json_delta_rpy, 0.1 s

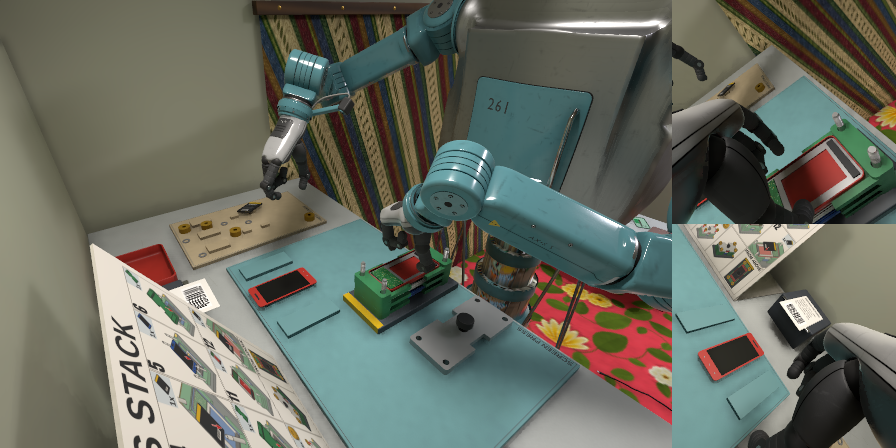R 480 -220 147, -6 1 -100, 94 35 -5, 38, tips 16 8 120, 16 77 109, 6 44 74. L 384 2 92, -17 0 -99, 2 100 0, 35, tips 16 -13 116, 16 -81 117, 6 -44 65. Base. Camera 752 323 443, -49 -70 -52, -82 57 0

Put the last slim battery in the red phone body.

{"right": {"position": {"x": 9.3, "y": -18.6, "z": -0.2}, "rotation": {"roll": 0.1, "pitch": 0.6, "yaw": -9.1}, "grip": 0.29, "thumb": {"thumb_x": 0.2, "thumb_y": 1.6, "thumb_z": -0.5}, "index": {"index_x": 0.6, "index_y": -2.1, "index_z": 0.7}}, "left": {"position": {"x": 1.7, "y": 6.2, "z": 18.9}, "rotation": {"roll": 0.0, "pitch": -0.6, "yaw": 1.0}, "grip": 0.41, "index": {"index_x": -1.0, "index_y": -0.6, "index_z": 0.8}}}
